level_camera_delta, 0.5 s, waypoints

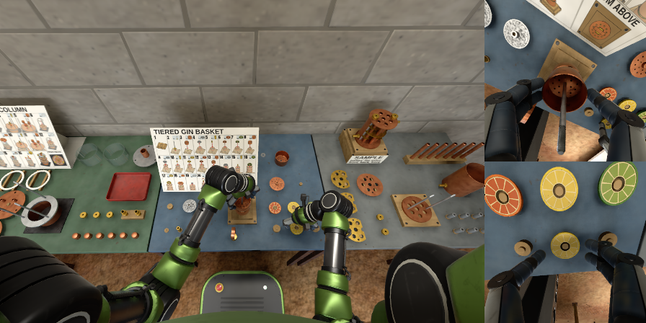R 220 865 240, 1 100 0, 100 -1 1, 60, tips 0 -39 145, 12 38 147, -12 38 147. L 1 792 319, -2 100 -1, 90 2 44, 63, tips 0 40 145, 12 -39 146, -12 -40 147. Base. Head 0 58. Camera 912, 0 85 53, 100 0 0

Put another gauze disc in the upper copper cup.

R500500500500501500501t500500500i500500500m500500500 L454476528501500499510t500505500i500495500m500495500 B500500500
